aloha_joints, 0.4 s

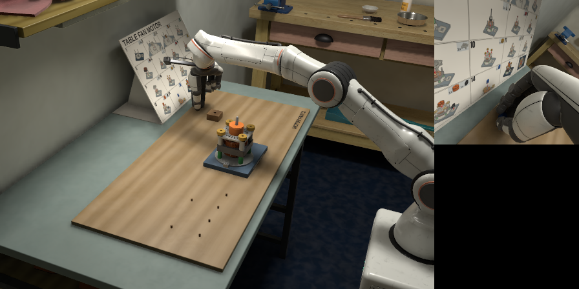R joints 14 56 40 -56 75 43, 837 -306 33, 1 -3 -100, 36 -93 4, 4, tips 22 53 176, 34 78 178, 8 79 178, -14 57 86, -30 57 77. Torso joints 335. Base. Camera 213 1103 766, 31 -81 -50, -92 -38 4
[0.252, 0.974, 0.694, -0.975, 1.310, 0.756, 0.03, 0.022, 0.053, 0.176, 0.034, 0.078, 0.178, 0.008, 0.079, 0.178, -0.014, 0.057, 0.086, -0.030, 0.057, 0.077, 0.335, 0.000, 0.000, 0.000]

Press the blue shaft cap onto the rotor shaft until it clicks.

[0.252, 0.969, 0.687, -0.976, 1.324, 0.743, 0.00, 0.022, 0.064, 0.173, 0.033, 0.073, 0.176, 0.008, 0.074, 0.176, -0.015, 0.059, 0.081, -0.030, 0.059, 0.073, 0.335, 0.000, 0.000, 0.000]
